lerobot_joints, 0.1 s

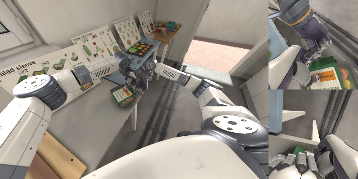R joints 48 52 -50 99 90 -87 115, 496 -183 810, -19 87 -46, 10 -45 -89, 0, tips 21 44 80, 17 48 124, 6 44 74, -10 40 66, -22 39 59. L joints 86 -6 -91 67 84 -73 11, 513 -160 839, -17 34 -93, -43 82 38, 26, tips 14 -18 124, 15 -74 125, 6 -43 74, -10 -40 66, -21 -39 59. Torso joints 595. Base. Camera 120 -30 1303, 60 -26 -76, -40 -92 0
{"right_j1.pos": 47.8, "right_j2.pos": 51.9, "right_j3.pos": -49.9, "right_j4.pos": 99.1, "right_j5.pos": 89.6, "right_j6.pos": -87.1, "right_j7.pos": 115.1, "right_grip.pos": 0, "right_thumb_x.pos": 21.4, "right_thumb_y.pos": 43.8, "right_thumb_z.pos": 80.3, "right_index_x.pos": 17.2, "right_index_y.pos": 48.1, "right_index_z.pos": 124.3, "right_middle_x.pos": 6.1, "right_middle_y.pos": 43.5, "right_middle_z.pos": 74.3, "right_ring_x.pos": -10.0, "right_ring_y.pos": 40.3, "right_ring_z.pos": 66.1, "right_little_x.pos": -22.0, "right_little_y.pos": 38.9, "right_little_z.pos": 59.4, "left_j1.pos": 86.2, "left_j2.pos": -6.4, "left_j3.pos": -91.4, "left_j4.pos": 66.8, "left_j5.pos": 84.0, "left_j6.pos": -73.2, "left_j7.pos": 11.5, "left_grip.pos": 27, "left_thumb_x.pos": 14.3, "left_thumb_y.pos": -17.9, "left_thumb_z.pos": 124.3, "left_index_x.pos": 15.2, "left_index_y.pos": -74.0, "left_index_z.pos": 125.3, "left_middle_x.pos": 5.8, "left_middle_y.pos": -43.1, "left_middle_z.pos": 73.7, "left_ring_x.pos": -10.1, "left_ring_y.pos": -39.9, "left_ring_z.pos": 65.9, "left_little_x.pos": -21.2, "left_little_y.pos": -38.7, "left_little_z.pos": 59.5, "t1.pos": 594.8, "forward.pos": 0.0, "left.pos": 0.0, "turn_left.pos": 0.0}

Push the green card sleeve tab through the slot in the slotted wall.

{"right_j1.pos": 47.9, "right_j2.pos": 51.8, "right_j3.pos": -49.9, "right_j4.pos": 98.8, "right_j5.pos": 89.6, "right_j6.pos": -87.2, "right_j7.pos": 115.0, "right_grip.pos": 0, "right_thumb_x.pos": 21.5, "right_thumb_y.pos": 43.9, "right_thumb_z.pos": 80.3, "right_index_x.pos": 18.1, "right_index_y.pos": 45.3, "right_index_z.pos": 123.4, "right_middle_x.pos": 6.1, "right_middle_y.pos": 43.6, "right_middle_z.pos": 74.6, "right_ring_x.pos": -10.1, "right_ring_y.pos": 40.5, "right_ring_z.pos": 66.5, "right_little_x.pos": -21.9, "right_little_y.pos": 38.9, "right_little_z.pos": 59.3, "left_j1.pos": 85.7, "left_j2.pos": -6.2, "left_j3.pos": -91.6, "left_j4.pos": 66.9, "left_j5.pos": 83.6, "left_j6.pos": -72.3, "left_j7.pos": 11.5, "left_grip.pos": 10, "left_thumb_x.pos": 17.1, "left_thumb_y.pos": -29.1, "left_thumb_z.pos": 122.5, "left_index_x.pos": 14.8, "left_index_y.pos": -73.8, "left_index_z.pos": 125.3, "left_middle_x.pos": 5.7, "left_middle_y.pos": -43.2, "left_middle_z.pos": 73.9, "left_ring_x.pos": -10.4, "left_ring_y.pos": -40.2, "left_ring_z.pos": 65.4, "left_little_x.pos": -20.6, "left_little_y.pos": -38.8, "left_little_z.pos": 59.0, "t1.pos": 594.4, "forward.pos": 0.0, "left.pos": 0.0, "turn_left.pos": 0.0}
